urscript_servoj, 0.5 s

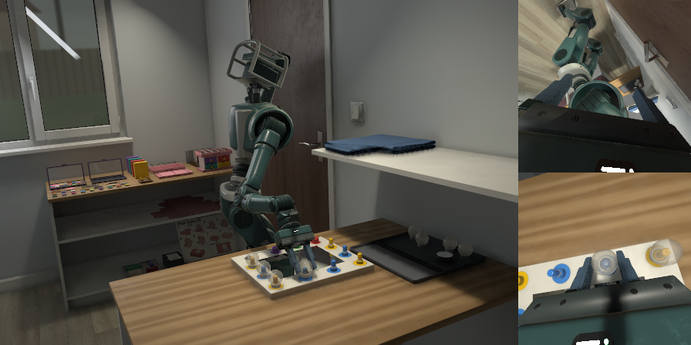R joints -31 27 82 83 -146 61 -1, 25 -804 58, 17 -63 -76, -96 -30 3, 42. L joints 153 -6 76 125 20 104 126, 101 363 417, 14 -57 -81, 84 -37 40, 110. Torso joints 382. Base. Camera -270 -2020 618, 14 97 -21, 99 -15 -6
servoj([-0.5434, 0.4680, 1.4360, 1.4409, -2.5453, 1.0711, -0.0127]) # right
rq_move(157) # right
servoj([2.6680, -0.1039, 1.3278, 2.1898, 0.3445, 1.8218, 2.1917]) # left
rq_move(0) # left
set_torso([0.382])
set_base([0.000, 0.000, 0.0000])

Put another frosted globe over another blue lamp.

servoj([-0.5398, 0.4679, 1.4302, 1.4114, -2.5304, 1.0662, -0.0222]) # right
rq_move(184) # right
servoj([2.6677, -0.1078, 1.3267, 2.1909, 0.3437, 1.8240, 2.1923]) # left
set_base([0.000, 0.000, 0.0001])
